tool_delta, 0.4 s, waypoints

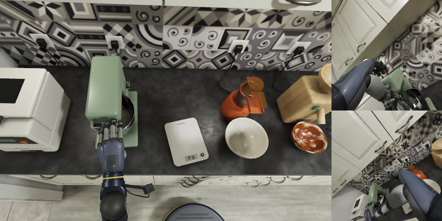R 313 297 76, -93 23 28, 32 15 93, 96, tips 15 -12 123, 21 106 124, 4 106 125, -13 107 122, -28 104 102. L -132 600 219, -11 50 86, 2 87 -50, 56, tips 15 -11 124, 21 -82 125, 4 -83 125, -13 -83 121, -27 -85 109. Camera 895, 3 89 45, 100 -4 0

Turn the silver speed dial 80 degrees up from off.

R500498502500500500500 L498501500500501500499t500500500m500501500r500500500l500501501
